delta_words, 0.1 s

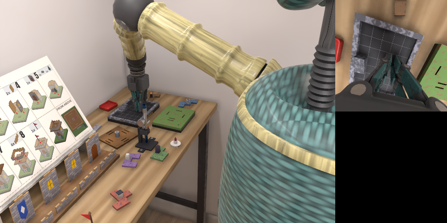R -139 715 1343, 1 100 0, 90 -1 -43, 9. Base. Camera 1574, -1 49 87, 100 3 0

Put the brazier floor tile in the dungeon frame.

R right 1 tipaway 0 open 21
